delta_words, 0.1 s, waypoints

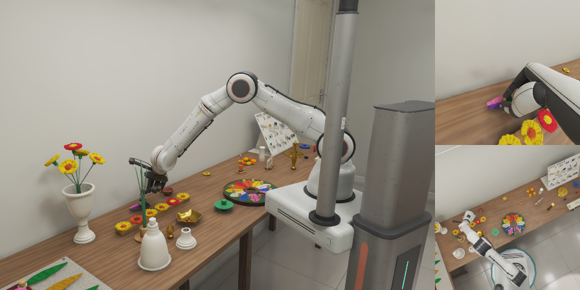R -327 642 1296, -35 94 -5, -12 1 99, 2, tips 21 49 177, 23 80 178, 9 63 90, -14 59 80, -31 59 73. Base. Camera 681, 0 29 96, 100 -1 0

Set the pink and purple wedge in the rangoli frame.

R right 14 up 41 away 5 tipaway 0 close 2t500505499i500494499m500500501r500501502l501500500 B500500500
